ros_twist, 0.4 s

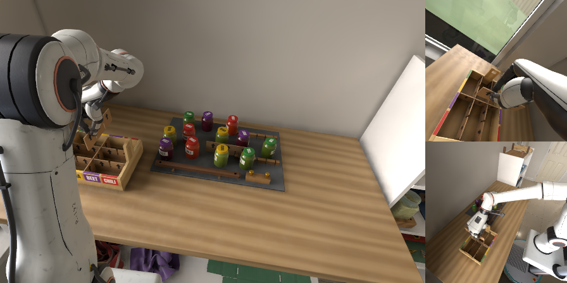R 568 222 177, 1 8 -100, 17 98 8, 0, tips 23 59 176, 25 76 178, 9 64 89, -14 61 79, -32 59 72. Base. Camera -43 -206 743, 74 2 -67, 9 -99 7

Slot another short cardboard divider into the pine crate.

twist: {linear: {x: -0.087, y: 0.150, z: -0.078}, angular: {x: 0.01, y: 0.00, z: 0.12}}
gripper: {position: 0.000}
thumb: {thumb_x: 0.000, thumb_y: 0.000, thumb_z: 0.000}
index: {index_x: 0.000, index_y: 0.000, index_z: 0.000}
middle: {middle_x: 0.000, middle_y: 0.000, middle_z: 0.000}
ring: {ring_x: 0.000, ring_y: 0.000, ring_z: 0.000}
little: {little_x: 0.000, little_y: 0.000, little_z: 0.000}
cmd_vel: {linear: {x: 0.000, y: 0.000}, angular: {z: 0.000}}
